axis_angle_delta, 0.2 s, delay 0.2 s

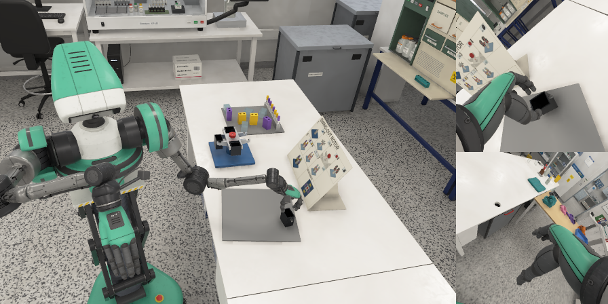R 557 -44 454, 0 0 -100, 100 0 0, 96, tips 15 -12 123, 21 106 124, 4 106 125, -13 107 122, -28 104 102. L 361 682 98, -1 0 -100, -14 -99 1, 43, tips 15 -18 124, 24 -76 126, 6 -76 125, -10 -40 66, -21 -40 59. Base. Camera 1168 -127 1245, -68 40 -61, 48 88 5

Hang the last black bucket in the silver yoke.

right position: -0.1 0.0 0.0
left position: 0.1 0.0 -0.3; rotation: 0.41 -0.87 -0.26 0.6; gripper: 4.3; thumb: 0.0 0.0 0.0; index: 0.0 0.0 0.0; middle: 0.0 0.0 0.0; ring: 0.0 0.0 0.0; little: 0.0 0.0 0.0
base: 0.0 0.0 0.0
